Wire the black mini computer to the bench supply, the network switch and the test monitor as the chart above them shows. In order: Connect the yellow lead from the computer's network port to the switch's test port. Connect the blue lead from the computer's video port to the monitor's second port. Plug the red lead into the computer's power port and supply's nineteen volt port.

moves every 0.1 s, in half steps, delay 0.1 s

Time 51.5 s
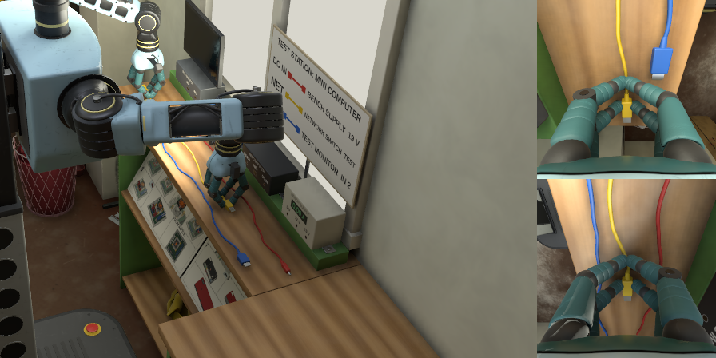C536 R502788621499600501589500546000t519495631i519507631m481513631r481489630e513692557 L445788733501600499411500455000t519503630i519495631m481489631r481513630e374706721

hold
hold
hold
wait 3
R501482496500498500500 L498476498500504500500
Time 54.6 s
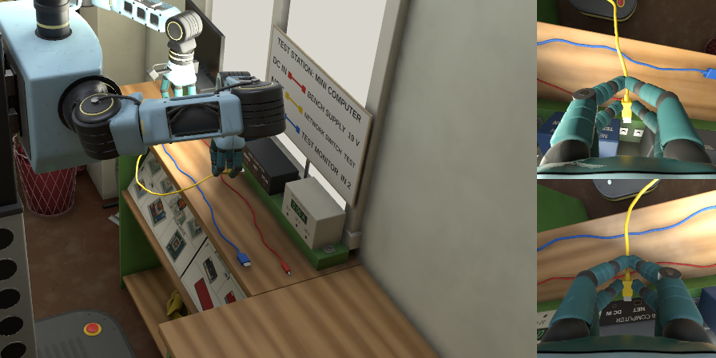C536 R501772624497600499470500595000t519498630i519506631m481513631r481489630e513687554 L469770682495600497444500583000t519503629i519495631m481489631r481513630e404710721

R513526512500472500500 L535540482500526500500
R509520509 L523530495500514498500
R503510504500492500500
L502504498500502498500
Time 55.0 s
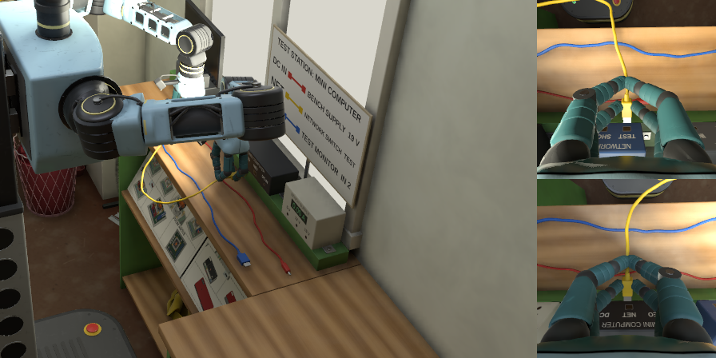C536 R503776625497600498455500589000t519498630i519506631m481513631r481489630e513690557 L475775680495600497457500590000t519503629i519495631m481489631r481513630e411713719

R498500498 L498500498
hold
hold
hold
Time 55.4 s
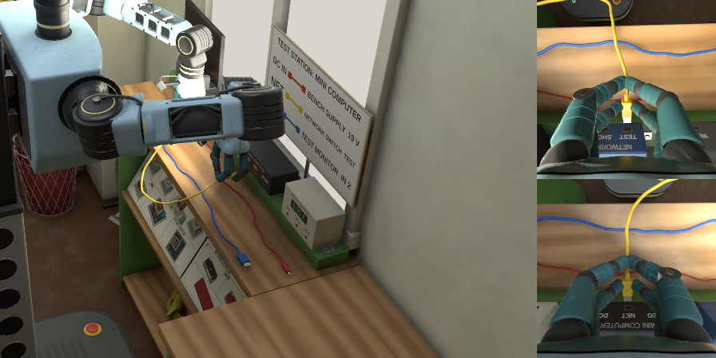C536 R503776625497600498455500589000t519498630i519506631m481513631r481489630e513690557 L475776680495600497457500590000t519503629i519495631m481489631r481513630e412713719

hold
L498500500
hold
hold
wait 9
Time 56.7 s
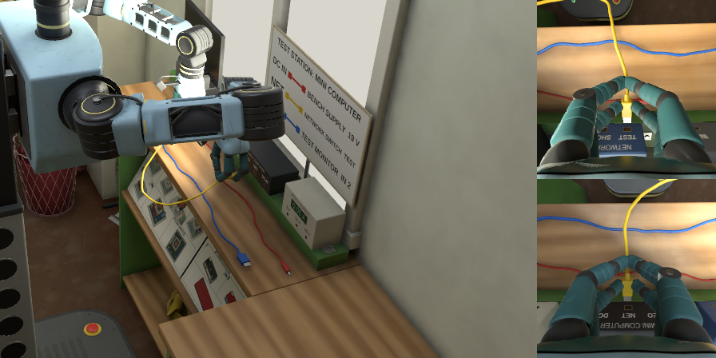C536 R503776625497600498455500589000t519498630i519506631m481513631r481489630e513690557 L475776680495600497457500590000t519503629i519495631m481489631r481513630e411713719

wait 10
R509500505500500502500e499498510 L510500503
R517500510497502504500 L519500509500498498500
R522500513 L523500511
R520502513499502504500 L521502511
